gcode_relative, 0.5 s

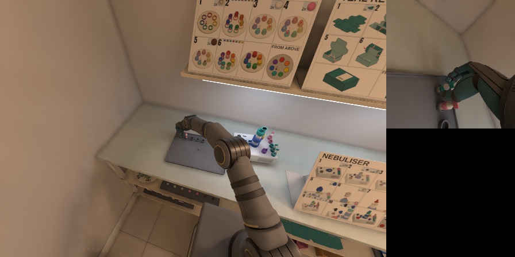R 534 424 45, 0 1 -100, 65 76 0, 23, tips 12 22 105, 20 57 106, 5 57 105. Base. Head 17 49. Camera 15 183 734, 63 19 -75, 29 -96 0

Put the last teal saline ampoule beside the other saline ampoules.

G91 G1 X0.0 Y0.0 Z0.0 A0.0 B0.0 C0.0 S0.0
M100 (thumb) -0.1 12.1 -0.9
M100 (index) 0.0 -13.3 -0.8
M100 (middle) 0.0 -11.2 -0.8
